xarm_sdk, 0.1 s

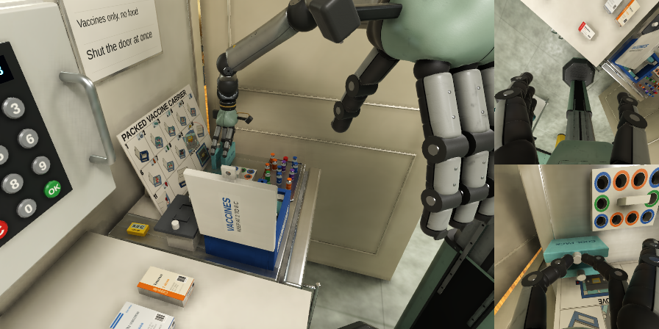R 360 -720 88, 4 5 -100, 58 82 6, 10, tips 0 -14 143, 23 98 134, 0 14 146, -23 98 133. L 406 61 526, 0 0 -100, 0 -100 0, 126, tips 0 76 145, 23 -74 147, 0 -74 147, -23 -74 147. Base. Camera 595 230 665, -26 -78 -57, -95 31 1
right.set_servo_cartesian([359.9, -720.0, 87.5, 176.3, 0.0, 144.8])
right.set_gripper_position(70)
right.move_thumb(0.0, -13.8, 143.5)
right.move_index(23.0, 97.6, 133.5)
right.move_middle(0.0, 14.2, 145.7)
right.move_ring(-23.0, 97.7, 133.0)
left.set_servo_cartesian([406.4, 60.9, 526.1, -179.9, 0.2, 0.0])
left.set_gripper_position(850)
left.move_thumb(0.0, 75.7, 144.9)
left.move_index(23.0, -74.1, 146.5)
left.move_middle(0.0, -74.1, 146.5)
left.move_ring(-23.0, -74.1, 146.5)
base.move(0.0, 0.0, 0.0)

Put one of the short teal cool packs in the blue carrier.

right.set_servo_cartesian([359.5, -719.7, 92.4, 176.1, 0.0, 144.8])
right.set_gripper_position(0)
right.move_thumb(0.0, -2.8, 138.5)
right.move_index(23.0, 91.6, 138.5)
right.move_middle(0.0, -6.7, 136.8)
right.move_ring(-23.0, 91.3, 138.0)
left.set_servo_cartesian([406.5, 60.6, 526.3, -179.9, 0.1, 0.0])
base.move(0.1, 0.1, 0.0)
